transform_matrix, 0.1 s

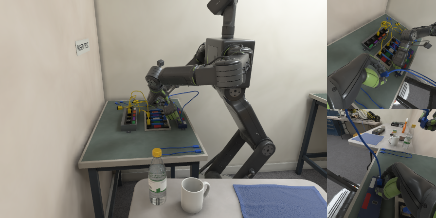R 276 27 40, -52 10 -85, 11 99 5, 16, tips 15 25 124, 15 69 125, 7 44 71, -10 41 62, -22 40 57. L 381 170 203, -64 -35 -68, -71 60 37, 12, tips 14 -31 125, 24 -57 126, 7 -59 125, -10 -43 56, -22 -42 51. Base. Camera 500 1186 553, -10 -93 -35, -99 11 -1
right matrix: -0.849 0.112 -0.516 0.276 0.067 0.992 0.105 0.027 0.524 0.054 -0.850 0.040; gripper: 0.016; thumb: 0.015 0.025 0.124; index: 0.015 0.069 0.125; middle: 0.007 0.044 0.071; ring: -0.010 0.041 0.062; little: -0.022 0.040 0.057
left matrix: -0.280 -0.712 -0.644 0.381 -0.723 0.597 -0.346 0.170 0.631 0.369 -0.682 0.203; gripper: 0.012; thumb: 0.014 -0.031 0.125; index: 0.024 -0.057 0.126; middle: 0.007 -0.059 0.125; ring: -0.010 -0.043 0.056; little: -0.022 -0.042 0.051
base: 0.000 0.000 0.000

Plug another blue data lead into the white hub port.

right matrix: -0.849 0.112 -0.516 0.276 0.067 0.992 0.105 0.027 0.524 0.054 -0.850 0.044; thumb: 0.016 0.024 0.124; index: 0.015 0.068 0.125; middle: 0.006 0.044 0.073; ring: -0.010 0.041 0.064
left matrix: -0.279 -0.712 -0.644 0.381 -0.723 0.597 -0.347 0.170 0.631 0.369 -0.682 0.203; gripper: 0.000; thumb: 0.016 -0.046 0.121; index: 0.022 -0.048 0.122; middle: 0.006 -0.053 0.123; ring: -0.011 -0.042 0.056
